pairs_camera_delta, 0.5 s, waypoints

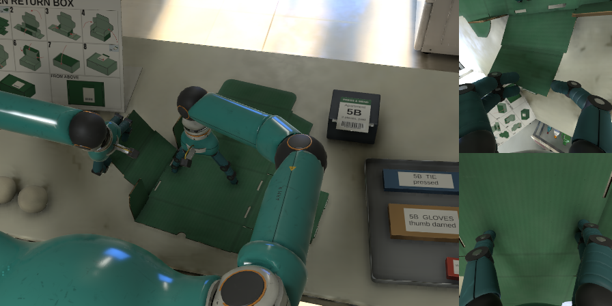R -61 46 1362, 6 65 76, -94 -23 27, 126, tips 0 -76 145, 12 75 146, -12 74 147. L -266 -9 1296, 2 14 99, -43 89 -12, 45, tips 0 32 131, 12 -31 131, -12 -31 131. Base. Camera 1061, -6 -66 -75

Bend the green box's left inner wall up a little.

R: position x=+1 y=+17 z=+10 rotation rx=-1.5 ry=-1.0 rz=-1.2 grip=-8 thumb thumb_x=+0 thumb_y=+15 thumb_z=+4 index index_x=+0 index_y=-13 index_z=+4 middle middle_x=+0 middle_y=-6 middle_z=+2 | L: position x=-32 y=+6 z=+2 rotation rx=-9.8 ry=-4.7 rz=+0.7 grip=-3 thumb thumb_x=+0 thumb_y=-2 thumb_z=-1 index index_x=+0 index_y=-1 index_z=+0 middle middle_x=+0 middle_y=-1 middle_z=+0 | base forward=+0 left=+0 turn_left=+0.0
